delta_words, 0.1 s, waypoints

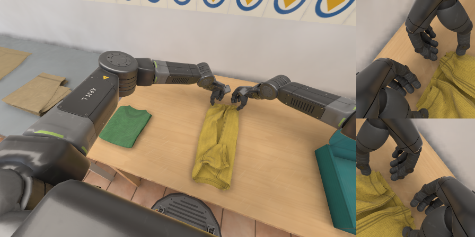R 284 526 472, -8 100 -2, -18 0 98, 35, tips 15 22 124, 21 72 126, 4 72 125, -13 72 121, -28 75 109. L 188 527 500, 5 100 -6, -74 0 -68, 35, tips 14 -22 124, 21 -72 125, 4 -72 125, -13 -73 122, -27 -74 110. Base. Head 18 51. Camera 566, -1 80 59, 100 2 0

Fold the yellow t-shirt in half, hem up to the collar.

R left 1 down 17 away 1 tipaway 0 open 1t500500500i500501500m500500500r500500500l500499500 L right 1 down 15 tipaway 0 close 1t500500500i500500500m500500500r500500500l500500500 B500500500
